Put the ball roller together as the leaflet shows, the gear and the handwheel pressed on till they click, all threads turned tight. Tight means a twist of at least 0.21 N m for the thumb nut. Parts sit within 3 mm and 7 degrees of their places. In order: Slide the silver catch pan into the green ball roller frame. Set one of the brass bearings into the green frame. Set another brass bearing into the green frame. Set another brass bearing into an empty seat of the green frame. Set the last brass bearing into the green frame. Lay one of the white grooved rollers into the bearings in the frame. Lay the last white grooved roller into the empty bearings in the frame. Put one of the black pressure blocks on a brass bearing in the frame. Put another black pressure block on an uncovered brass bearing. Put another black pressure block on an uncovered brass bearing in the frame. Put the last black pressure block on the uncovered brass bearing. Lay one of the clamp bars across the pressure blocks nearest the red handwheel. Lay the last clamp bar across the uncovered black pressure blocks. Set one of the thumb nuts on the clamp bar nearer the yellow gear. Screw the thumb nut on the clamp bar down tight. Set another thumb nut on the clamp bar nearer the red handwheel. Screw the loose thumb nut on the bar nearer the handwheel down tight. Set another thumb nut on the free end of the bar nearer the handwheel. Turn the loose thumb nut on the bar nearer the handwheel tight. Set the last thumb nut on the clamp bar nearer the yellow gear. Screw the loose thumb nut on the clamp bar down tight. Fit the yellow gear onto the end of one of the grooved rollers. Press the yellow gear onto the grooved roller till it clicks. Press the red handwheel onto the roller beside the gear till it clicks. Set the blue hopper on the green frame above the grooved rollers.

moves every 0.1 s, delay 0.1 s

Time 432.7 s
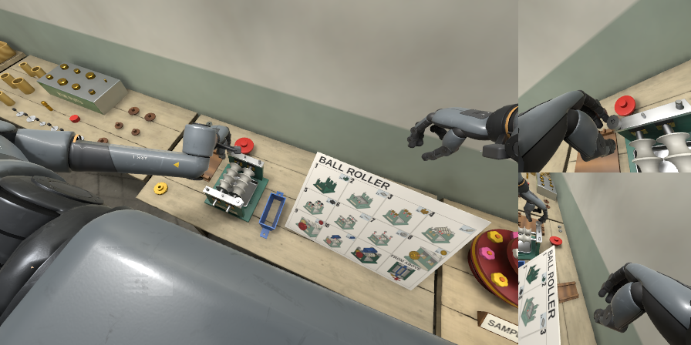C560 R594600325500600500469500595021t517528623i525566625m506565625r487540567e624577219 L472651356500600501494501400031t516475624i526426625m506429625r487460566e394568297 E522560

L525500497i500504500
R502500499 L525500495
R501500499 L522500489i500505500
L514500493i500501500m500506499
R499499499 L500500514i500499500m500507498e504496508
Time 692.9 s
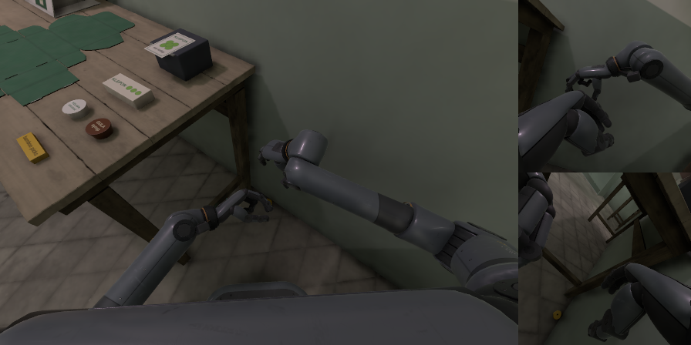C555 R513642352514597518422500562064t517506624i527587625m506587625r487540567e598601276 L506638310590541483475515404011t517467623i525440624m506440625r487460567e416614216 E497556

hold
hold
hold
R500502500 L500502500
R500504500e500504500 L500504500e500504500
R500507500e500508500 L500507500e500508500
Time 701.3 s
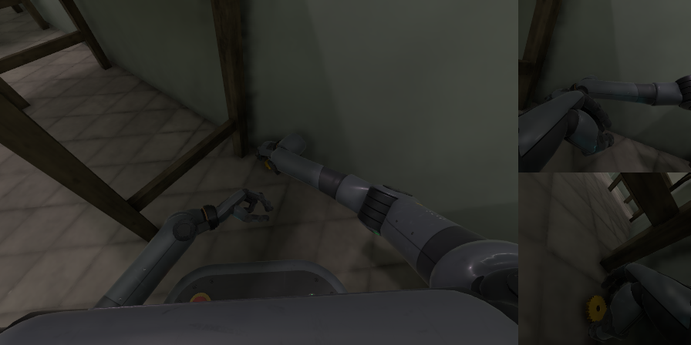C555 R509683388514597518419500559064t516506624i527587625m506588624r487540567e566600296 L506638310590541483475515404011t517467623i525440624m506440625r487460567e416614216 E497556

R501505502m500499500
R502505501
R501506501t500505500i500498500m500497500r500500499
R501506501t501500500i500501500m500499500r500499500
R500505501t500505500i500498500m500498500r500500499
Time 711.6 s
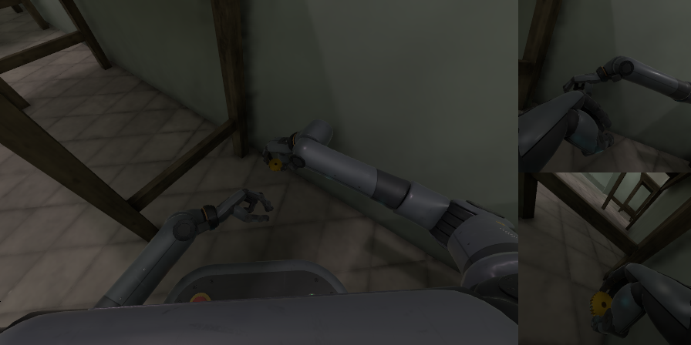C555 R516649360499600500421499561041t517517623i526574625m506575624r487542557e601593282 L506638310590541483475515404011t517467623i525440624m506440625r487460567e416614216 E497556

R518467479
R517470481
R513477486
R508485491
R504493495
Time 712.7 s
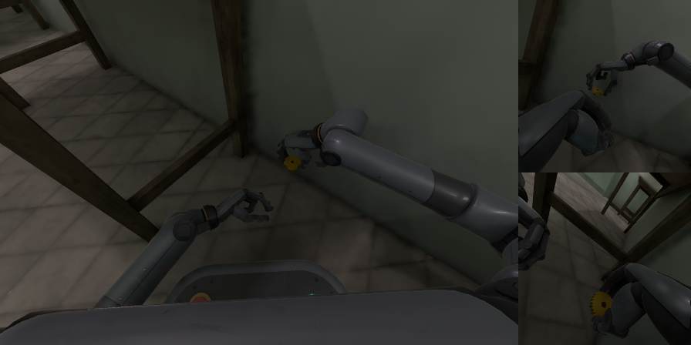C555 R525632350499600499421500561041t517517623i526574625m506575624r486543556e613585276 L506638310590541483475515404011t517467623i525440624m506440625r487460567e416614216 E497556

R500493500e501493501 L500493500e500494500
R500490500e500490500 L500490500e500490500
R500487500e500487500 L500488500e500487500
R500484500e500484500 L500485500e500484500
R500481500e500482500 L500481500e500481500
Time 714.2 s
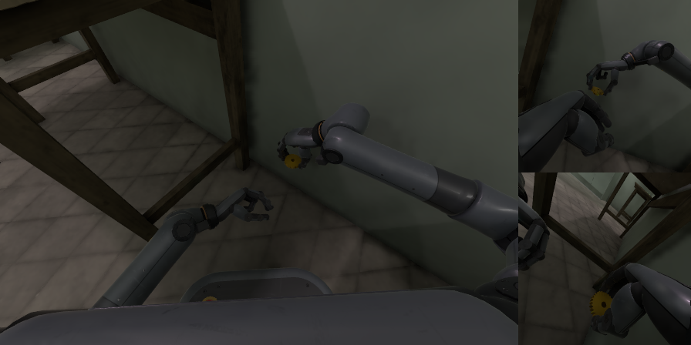C555 R525631350499600499421500561041t517517623i526574625m506575624r486543556e613583277 L506636310590541483475515404011t517467623i525440624m506440625r487460567e415613216 E497556

R500478500e500479500 L500478500e500479500
R500479500e500480500 L500479500e500479500
R500479500e500479500 L500479500e500479500
R500480500e500479500 L500480500e500479500
R500480500e500479500 L500480500e500479500
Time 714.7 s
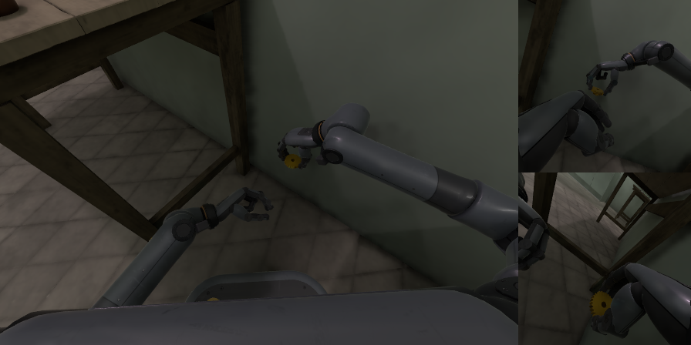C555 R525630350499600499421500561041t517517623i526574625m506575624r486543556e613583277 L506636310590541483475515404011t517467623i525440624m506440625r487460567e415613216 E497556

R500479500e500479500 L500479500e500479500
R500479500e500479500 L500479500e500479500
R500478500e500479500 L500478500e500479500
R500479500e500479500 L500479500e500479500
R500479500e500479500 L500480500e500479500
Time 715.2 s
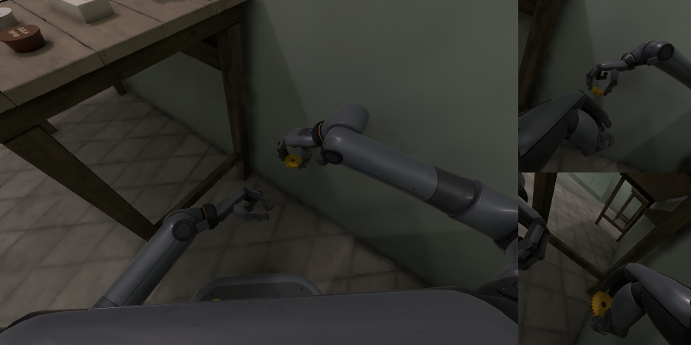C555 R525630350499600499421500561041t517517623i526574625m506575624r486543556e613583277 L506636310590541483475515404011t517467623i525440624m506440625r487460567e415613216 E497556

R500479500e500479500 L500479500e500479500
R500479500e500479500 L500479500e500479500
R500479500e500479500 L500479500e500479500
R500478500e500479500 L500478500e500479500
R500479500e500479500 L500479499e500479500
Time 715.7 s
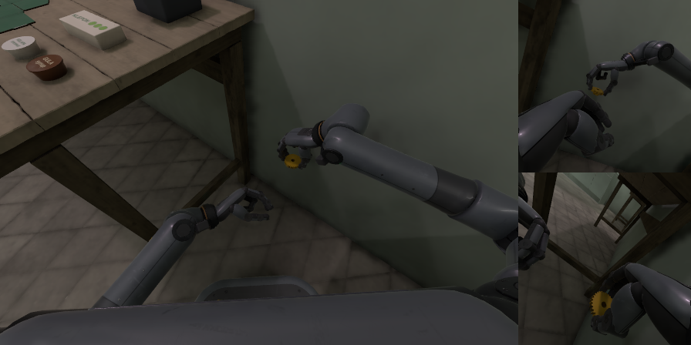C555 R525630350499600499421500561041t517517623i526574625m506575624r486543556e613584277 L506636310590541483475515404011t517467623i525440624m506440625r487460567e415614216 E497556

R500479499e500479500 L500480499e500479500
R500479500e500479500 L500480500e500479500
R500479500e500479500 L500479500e500479500
R500480500e500480500 L500479500e500479500
R500479500e500479500 L500479500e500479500
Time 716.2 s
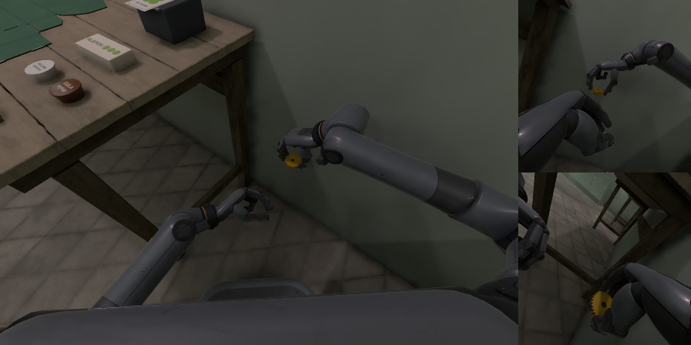C555 R525631350499600499421500561041t517517623i526574625m506575624r486543556e613584277 L506636310590541483475515404011t517467623i525440624m506440625r487460567e415614216 E497556

R500478500e500479500 L500479500e500479500
R500479500e500479500 L500479500e500479500
R500479500e500479500 L500479500e500479500
R500479500e500479500 L500479500e500479500
R499479500e500479500 L500479500e500479500
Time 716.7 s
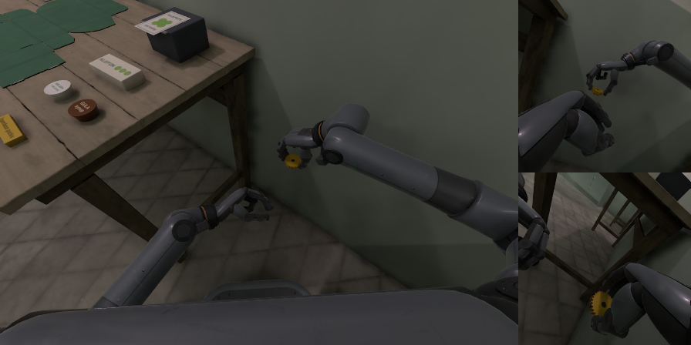C555 R525631350499600499421500561041t517517623i526574625m506575624r486543556e613583277 L506636310590541483475515404011t517467623i525440624m506440625r487460567e415613216 E497556

R499479500e500479500 L500479500e500479500
R500481500e500480500 L500481500e500479500
R500484500e500481499 L500484500e500480500
R500487500e500484499 L500487500e500483500
R500490500e500489499 L500490500e500488500
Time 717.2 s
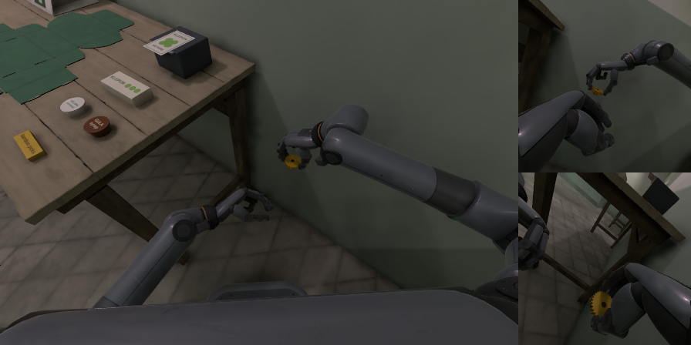C555 R525632350499600499421500561041t517517623i526574625m506575624r486543556e613583277 L506637310590541483475515404011t517467623i525440624m506440625r487460567e415613216 E497556

R500493500e500494499 L500493500e500493500
Re500497500 L500496500
hold
hold
hold
R500498499 L500498500
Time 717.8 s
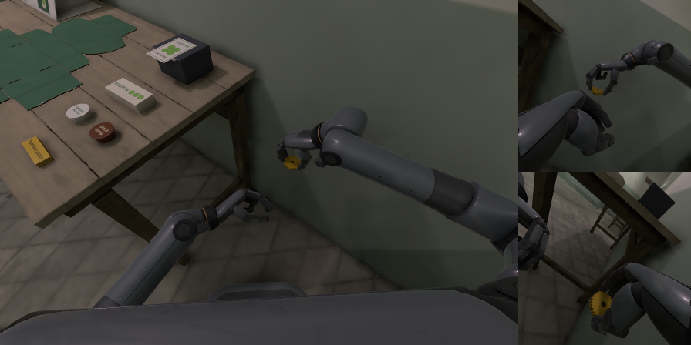C555 R525632350499600499421500561041t517517623i526574625m506575624r486543556e613585276 L506638310590541483475515404011t517467623i525440624m506440625r487460567e416614217 E497556

R500495499e501496500 L500496500e500496500
R500492500e500492500 L500492500e500492500
R500489500e500489500 L500489500e500489500
R500486500e500486500 L500486500e500486500
R500483500e500483500 L500483500e500482500
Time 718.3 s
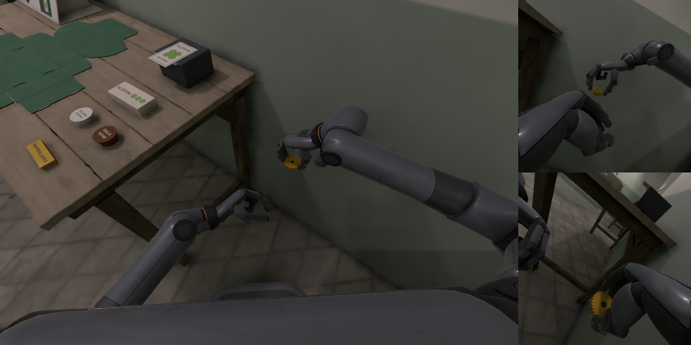C555 R525632350499600499421500561041t517517623i526574625m506575624r486543556e613585276 L506637310590541483475515404011t517467623i525440624m506440625r487460567e416615216 E497556

R500480500e500480500 L500480500e500480500
R500477500e501478500 L500477500e500479499
R500474500e501477501 L500474500e500479499
R500474500t501515498e501478501 L500475499e499479499
R500478500e500480500 L500479500e499480500
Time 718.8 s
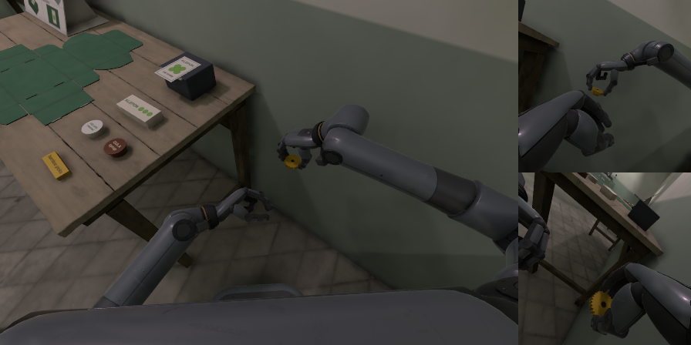C555 R525630350499600499421500561041t517517623i526574625m506575624r486543556e613585277 L506636310590541483475515404011t517467623i525440624m506440625r487460567e415615216 E497556

R500481500e500480500 L500481500e500480500
R500481500e500480500 L500480500e500480500
R500479500e500480500 L500480500e500480500
R500479499e500480500 L500479500e500480500
R500480499e500480500 L500480500e500480500
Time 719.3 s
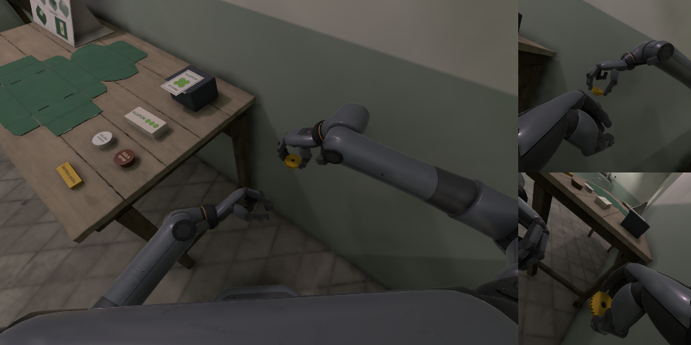C555 R525630350499600499421500561041t517517623i526574625m506575624r486543556e613585277 L506636310590541483475515404011t517467623i525440624m506440625r487460567e415615216 E497556

R500480500e500480500 L500480500e500480500
R500480500e500480500 L500480500e500480500
R500481500e500480500 L500480500e500480500
R500479500e500480500 L500479500e500480500
R500479500e500480500 L500480500e500480500
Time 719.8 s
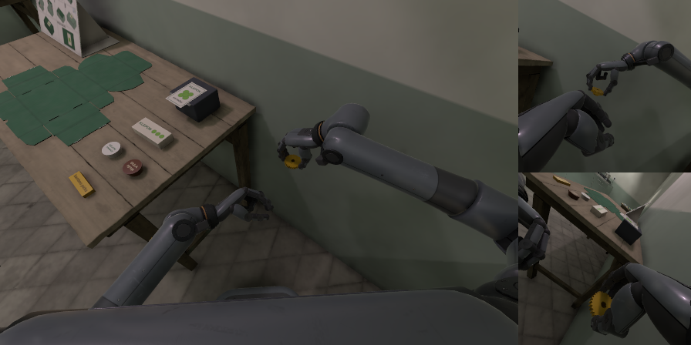C555 R525630350499600499421500561041t517517623i526574625m506574624r486543556e613585277 L506636310590541483475515404011t517467623i525440624m506440625r487460567e415615216 E497556

R499480500e500480500 L500480500e500480500
R500481500e500480500 L500481500e500480500
R500480500e500480500 L500481500e500480500
R500479500e500480500 L500479500e500480499
R500479500e500480500 L500479500e500480499
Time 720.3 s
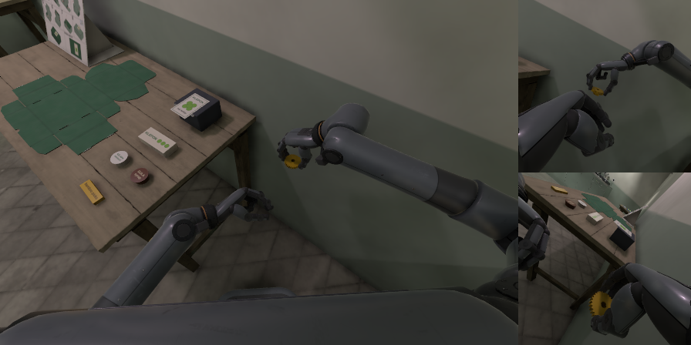C555 R525630350499600499421500561041t517517623i526574625m506574624r486543556e613585277 L506636310590541483475515404011t517467623i525440624m506440625r487460567e415615216 E497556

R500480500e500480500 L500480500e500480500
R500481500e500480500 L500481500e500480500
R500479500e500480500 L500479500e500479500
R500479500e500479500 L500480499e500479500
R500480499e500479500 L499480499e500479500
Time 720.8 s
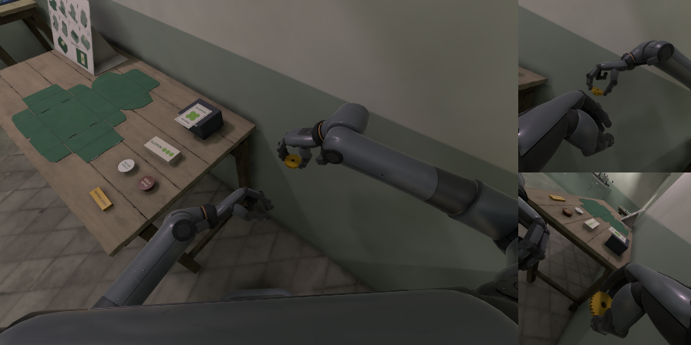C555 R525631350499600499421500561041t517517623i526574625m506574624r486543556e613585277 L506636310590541483475515404011t517467623i525440624m506440625r487460567e415615216 E497556

R500479500e500479500 L499479500e500479500
R500478500e500479500 L500478500e500479500
R500479500e500479500 L500479500e500479500
R500480500e500480500 L500480500e500479500
R500479500e500479500 L500479500e500479500
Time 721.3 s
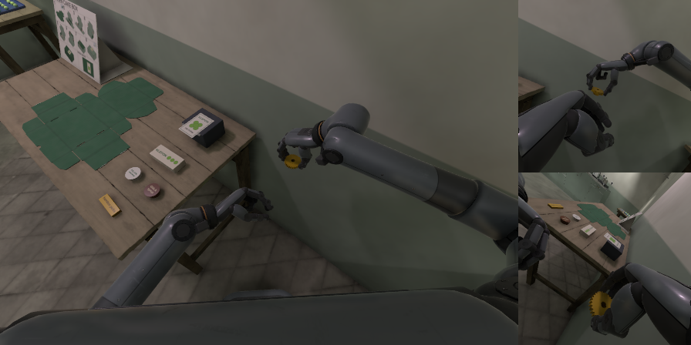C555 R525631350499600499421500561041t517517623i526574625m506574624r486543556e613585277 L506636310590541483475515404011t517467623i525440624m506440625r487460567e415615216 E497556

R500479500e500479500 L500479500e500479500
R500479500e500479500 L500479500e500479500
R500479500e500479500 L500479500e500479500
R500479500e500479500 L500479500e500479500
R500478500e500479500 L500478500e500479500
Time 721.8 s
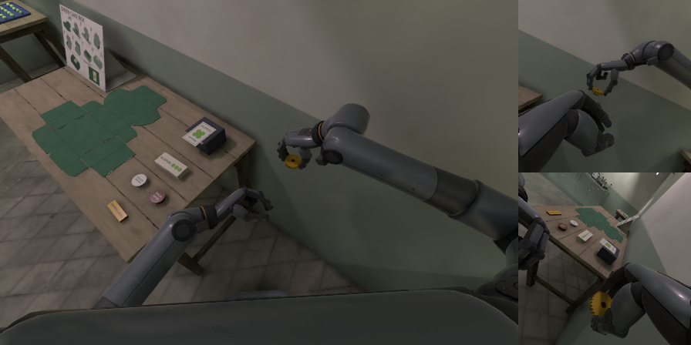C555 R525631350499600499421500561041t517517623i526574625m506574624r486543556e613585277 L506636310590541483475515404011t517467623i525440624m506440625r487460567e415615216 E497556

R500480499e500479500 L500480500e500479500
R499482499e500480499 L500482500e500479500
R500486500e499483499 L500486500e500481501
R500489500e499487499 L500489500e500486500
R500492500e500492500 L500492500e500492500
